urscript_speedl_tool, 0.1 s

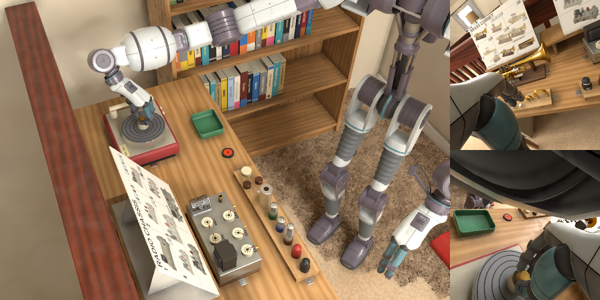R -306 1262 1271, 0 100 0, 86 0 -52, 14, tips 22 39 153, 34 74 154, 9 73 154. L 462 1192 680, 0 100 0, 68 0 73, 119, tips 21 14 152, 30 -130 154, 6 -130 154. Base. Camera 1404, 0 75 66, 100 0 0

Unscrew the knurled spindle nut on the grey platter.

speedl(in_tool([-0.004, -0.003, 0.010, -0.02, -0.04, 0.08]), a=5) # right
rq_move(255) # right
set_thumb([0.008, -0.070, 0.020]) # right
set_index([0.004, 0.047, 0.012]) # right
set_middle([0.000, 0.032, 0.011]) # right
speedl(in_tool([0.000, 0.000, 0.000, 0.00, 0.00, 0.00]), a=5) # left
rq_move(0) # left
set_thumb([0.000, 0.000, 0.000]) # left
set_index([0.000, 0.000, 0.000]) # left
set_middle([0.000, 0.000, 0.000]) # left
set_base([0.000, 0.000, 0.00])
